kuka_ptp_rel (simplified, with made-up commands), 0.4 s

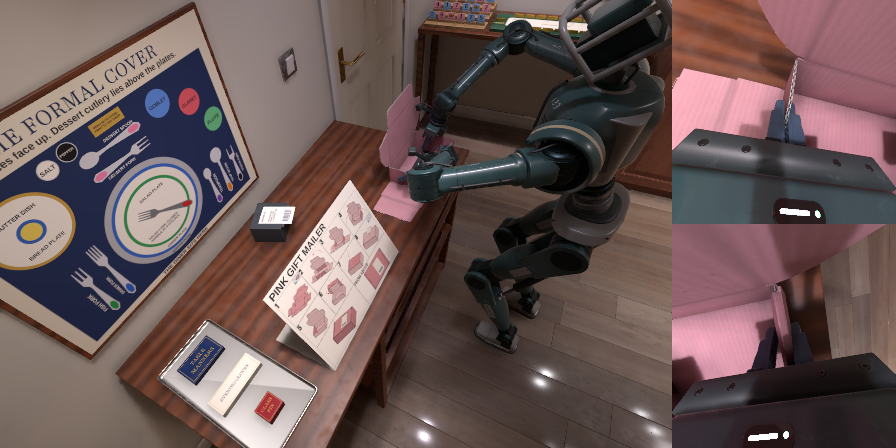R joints 99 11 -124 85 86 -53 67, 527 -29 30, 27 3 -96, 17 -98 1, 20. L joints 85 43 -117 118 22 -73 108, 499 192 36, 71 13 -69, 18 -98 0, 2. Torso joints 382. Base. Camera -29 1055 978, 48 -45 -76, -77 -63 -11

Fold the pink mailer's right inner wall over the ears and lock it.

R: PTP_REL {A1 -0.01, A2 0.74, A3 -0.04, A4 0.40, A5 -0.14, A6 0.19, A7 -0.23}
R: GRIP(6.2)
L: PTP_REL {A1 0.00, A2 0.04, A3 -0.01, A4 0.06, A5 -0.04, A6 -0.02, A7 0.02}
L: GRIP(0.4)
